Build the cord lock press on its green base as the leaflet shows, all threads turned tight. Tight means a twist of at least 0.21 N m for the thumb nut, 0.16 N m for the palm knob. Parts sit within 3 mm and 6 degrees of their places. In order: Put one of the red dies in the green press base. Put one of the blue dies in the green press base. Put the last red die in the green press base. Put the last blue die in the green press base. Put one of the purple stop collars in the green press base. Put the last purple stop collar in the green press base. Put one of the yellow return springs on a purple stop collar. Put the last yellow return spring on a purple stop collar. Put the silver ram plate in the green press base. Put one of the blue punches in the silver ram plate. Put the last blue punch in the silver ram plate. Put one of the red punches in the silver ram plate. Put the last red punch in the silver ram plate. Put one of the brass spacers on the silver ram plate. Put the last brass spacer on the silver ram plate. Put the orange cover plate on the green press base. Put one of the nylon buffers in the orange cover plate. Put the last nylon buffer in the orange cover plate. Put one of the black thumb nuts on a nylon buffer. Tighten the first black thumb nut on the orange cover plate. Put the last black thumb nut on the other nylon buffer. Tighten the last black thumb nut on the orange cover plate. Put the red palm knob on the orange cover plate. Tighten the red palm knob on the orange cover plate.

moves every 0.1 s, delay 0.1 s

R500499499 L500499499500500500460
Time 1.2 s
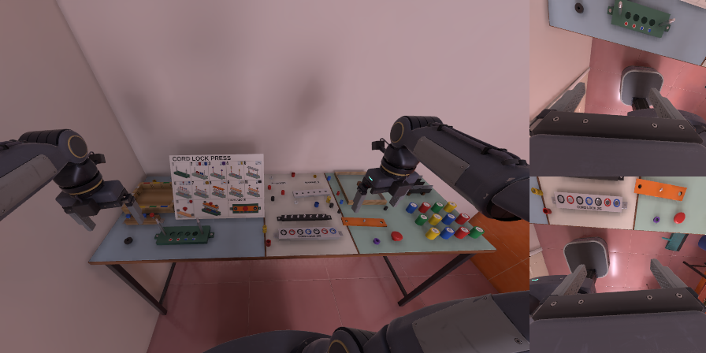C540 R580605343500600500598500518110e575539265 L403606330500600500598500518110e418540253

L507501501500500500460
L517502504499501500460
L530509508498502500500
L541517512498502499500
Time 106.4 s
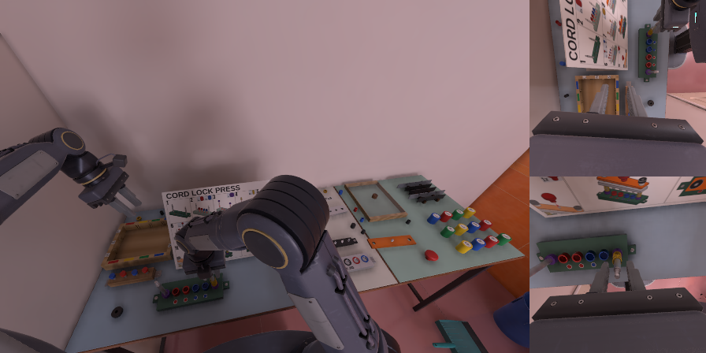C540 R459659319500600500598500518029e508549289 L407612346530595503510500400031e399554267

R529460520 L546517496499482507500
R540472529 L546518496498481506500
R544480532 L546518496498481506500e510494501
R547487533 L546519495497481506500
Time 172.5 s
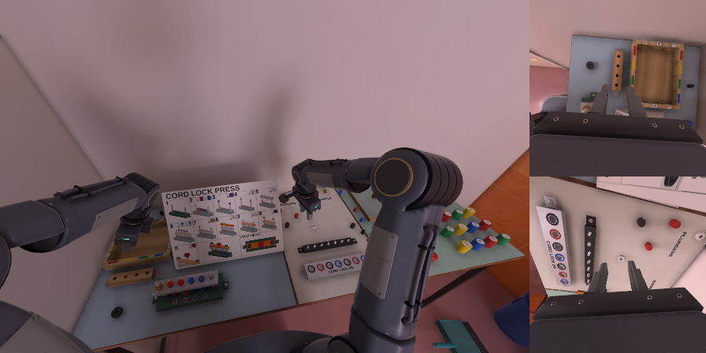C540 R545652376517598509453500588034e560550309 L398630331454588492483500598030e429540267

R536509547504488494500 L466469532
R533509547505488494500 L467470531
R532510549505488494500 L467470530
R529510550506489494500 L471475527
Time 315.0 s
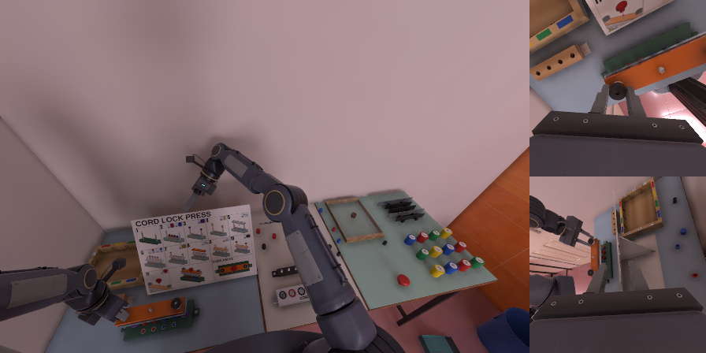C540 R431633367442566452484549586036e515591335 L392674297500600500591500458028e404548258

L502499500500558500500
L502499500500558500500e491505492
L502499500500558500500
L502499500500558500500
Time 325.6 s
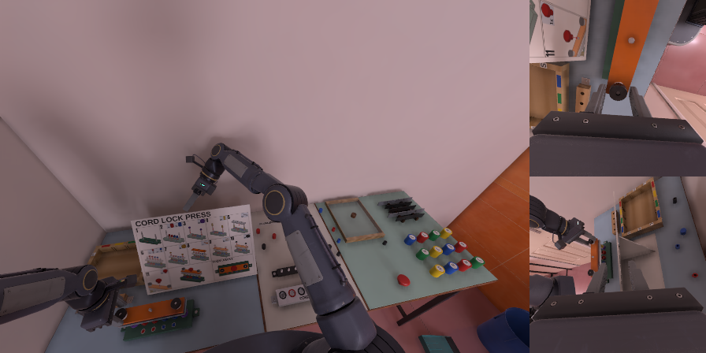C540 R431633367442566452484549586036e515591334 L392675297500600500533500405040e401550255

R536480488501502498500 L485475494500499500500
R546486482502502497500 L472477490500497500500
R551494477503503496500 L462483488500496500500
R553502475503503495500 L459490487500495500500
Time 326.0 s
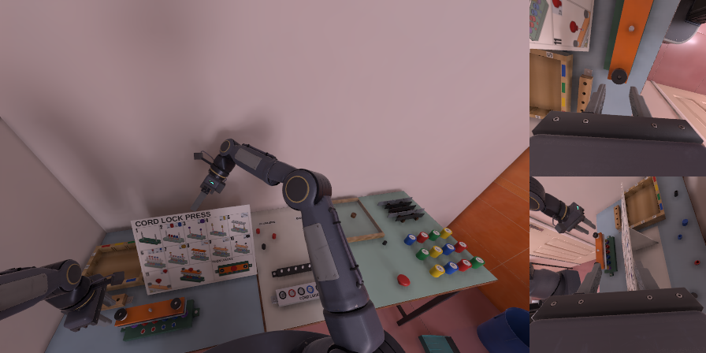C540 R443627362443568454487548587056e530576332 L386666295500600500534500406040e405546249

R553508474503503494500 L463498488500495500500
R554512473502503494500 L470504490
R552515473502503494500 L481508494500498501500
R551516474503503494500 L488508496
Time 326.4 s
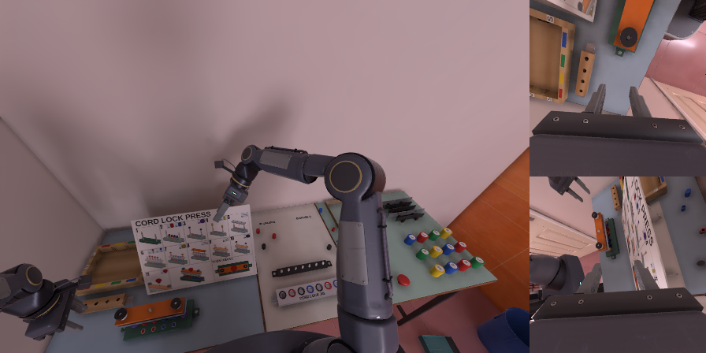C540 R465629352445574460495545589056e549561323 L371665291501600500540500408040e402548248

R551517474503503493500 L495505498
R552517476503502493500
R554517477503502494500
R555517479503503494500
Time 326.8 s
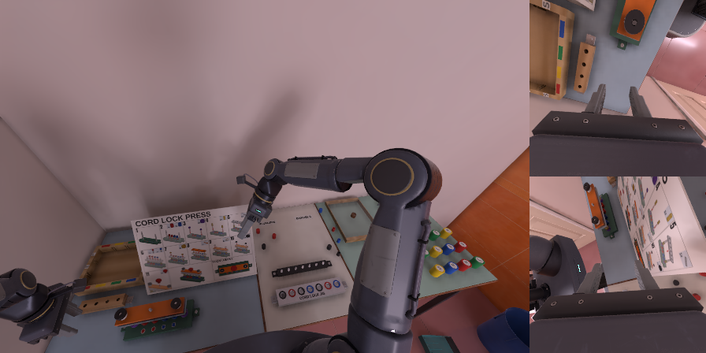C540 R485637342451580466503541591056e561552312 L367668290500600500541500409040e400550249

R555518482503503493500
R555518485503503493500
R555517487503502494500
R556517489503502494500
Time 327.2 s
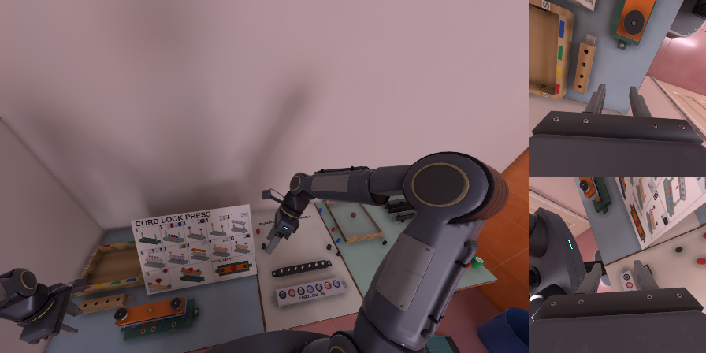C540 R507644335456585472511536593056e570547301 L367667290500600500541500409040e400550250

R557517492503502493500
R558517494504503493500
R556516496504503494500
R557517498503502494500
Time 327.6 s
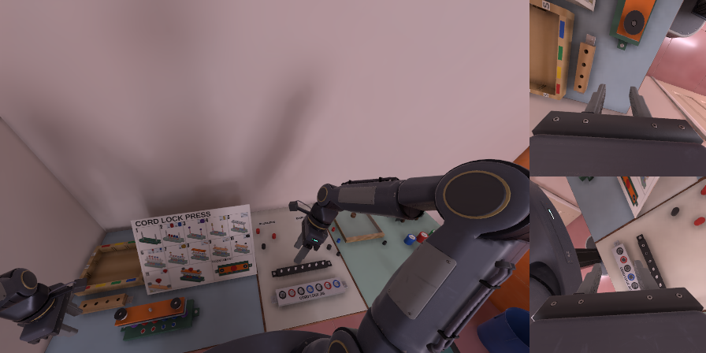C540 R531651332463590477517530594056e575545292 L367667290500600500541500409040e400550250

R559517499503502493500
R558517500503502493500
R558516499504502493500
R557517500504502493500
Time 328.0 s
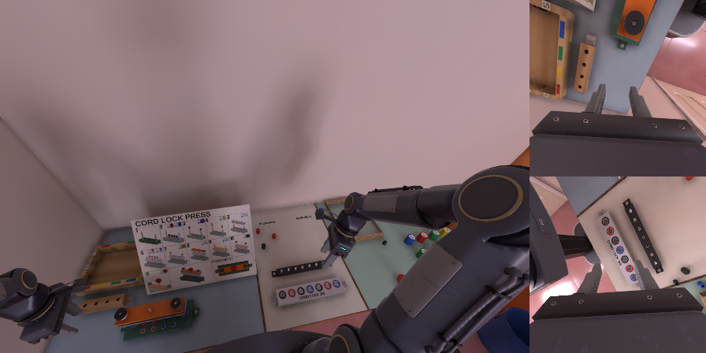C540 R554658331470594483523525594056e579546289 L367667290500600500541500409040e400550250

R557516500503502493500
R558517500503502494500
R558517499503502494500
R558517499504501493500
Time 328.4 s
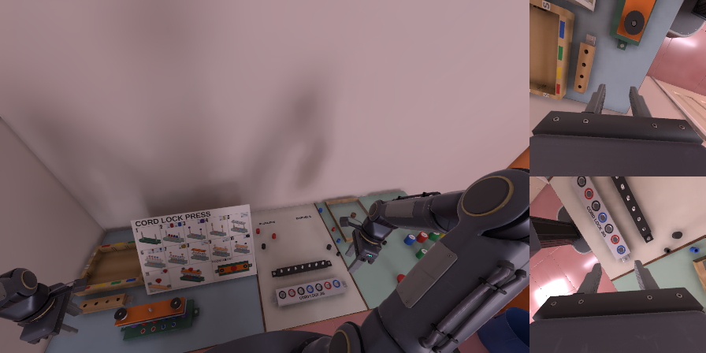C540 R578665331478597488527518595056e583548290 L367667290500600500541500409040e400550250

R557516499504501493500
R558516499504502493500
R557516500503502493500
R557517499503501493500
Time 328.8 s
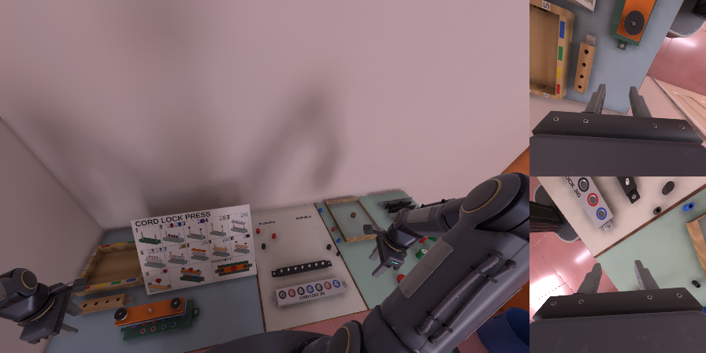C540 R602673331487599493531511595056e588552293 L367667290500600500541500409040e400550250

R557519499504501494500
R555519498504501494500
R549519499503501495500
R540517499502501495500
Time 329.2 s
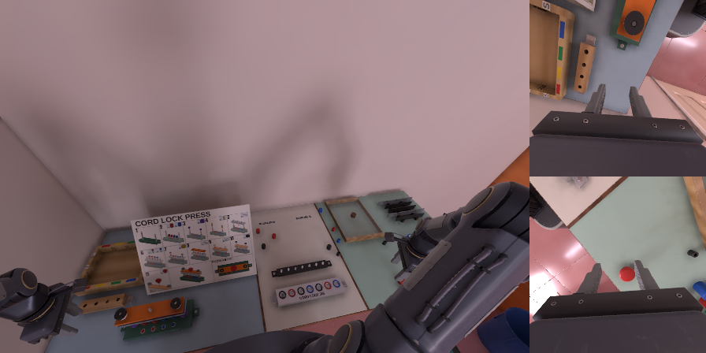C540 R625680331495600498533504594056e596560296 L367667290500600500541500409040e399550250

R528515499
R517511498501500498500
R508506498
hold
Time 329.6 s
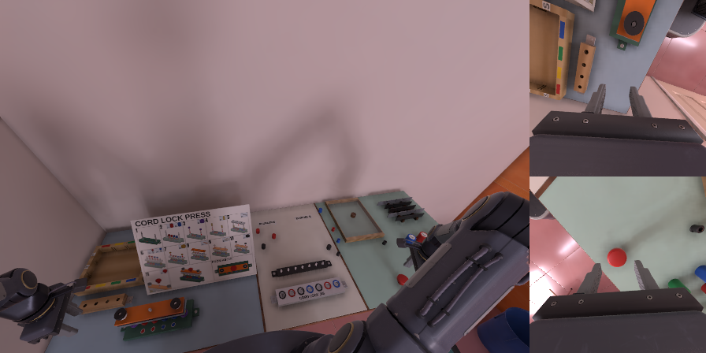C540 R637687331500600499534501594056e602567298 L367667290500600500541500409040e399550250

hold
hold
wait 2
R499500499 L499500499
hold
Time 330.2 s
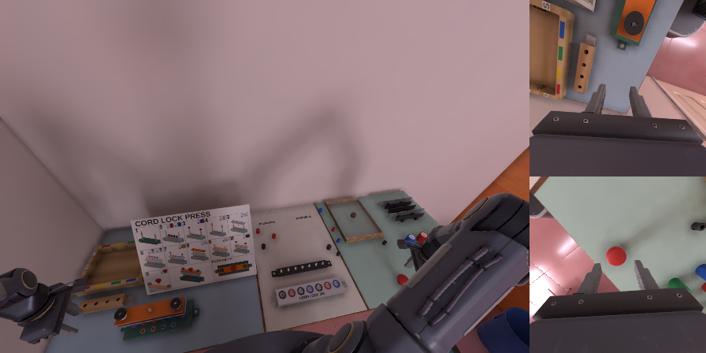C540 R638687331500600500533500594056e602567298 L367667290500600500541500409040e399550250

R499499499 L499500498
R499499499
hold
R499501499
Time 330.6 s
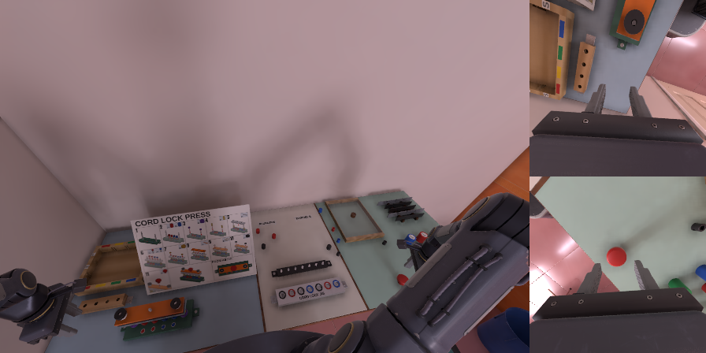C540 R638687331500600500533500594056e602567298 L367667290500600500541500409040e399550250

R498510499e501506507
R497520498
R497526498
R499525498
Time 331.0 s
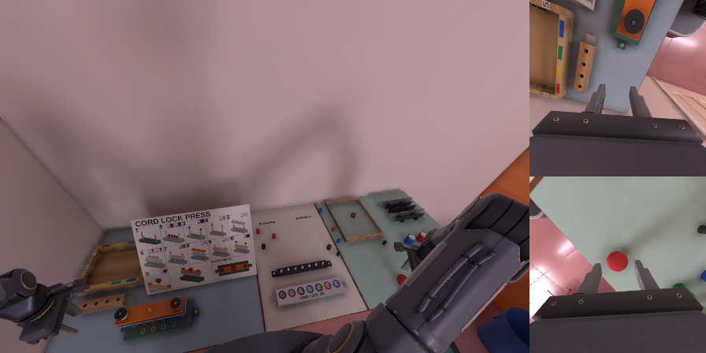C540 R637693331500600500533500594056e603569301 L367668290500600500541500409040e399550250

R500519499
R500511499
R500505499
R500501499
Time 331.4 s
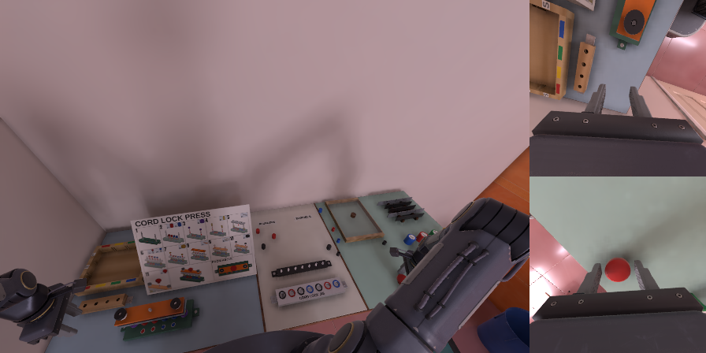C540 R636700330500600500533500594056e606575303 L367668290500600500541500409040e399550250

hold
R500499499500500500460
R500499499500500500460
R500499499500500500460
R500499499500500500460
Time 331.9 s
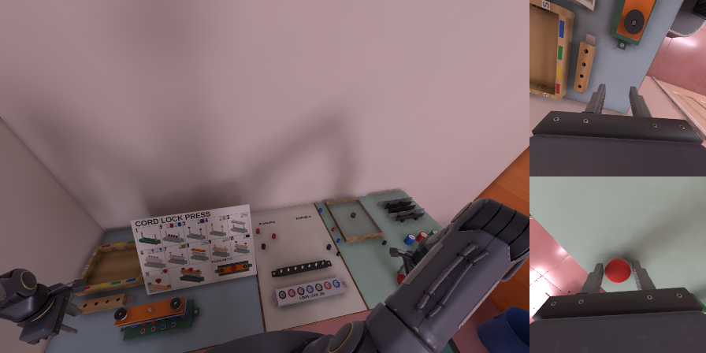C540 R637700330500600500533500594042e606575303 L367668290500600500541500409040e399550250

R500499499500500500490
R500499499500500500490
R500499499500500500490
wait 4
R498487499
R494474499
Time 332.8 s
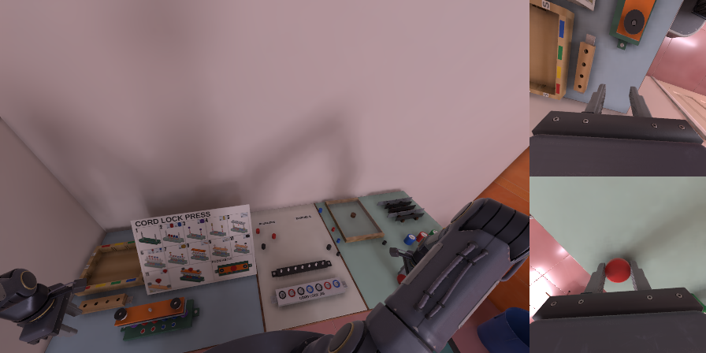C540 R636700330500600499533501594040e606575303 L367668290500600500541500409040e399550250

R482463497
R468460495
R456464493
R450470492
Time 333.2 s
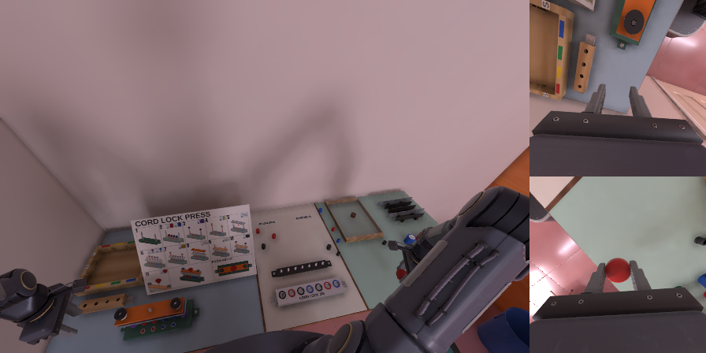C540 R627685329500600500533500594040e599564299 L367667290499600500541500409040e399550250

R446479492500500500500
R443486492
R441491491
R443493491
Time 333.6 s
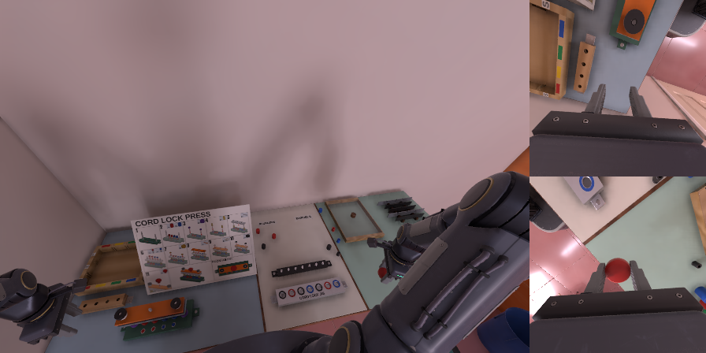C540 R605678326501600500534500594040e587552294 L367668290500600500541500409040e399550250

R442493491
R441493492
R442493492
R441493491
